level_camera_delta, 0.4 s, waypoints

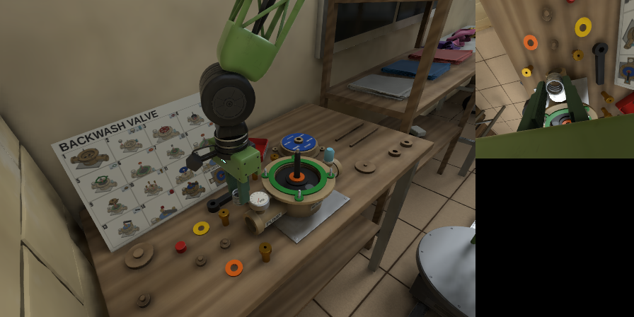R -38 391 407, -1 100 0, -61 0 79, 29. Base. Camera 529, -6 57 82, 99 11 0

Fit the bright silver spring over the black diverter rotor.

R625437592500500499494 B500500500
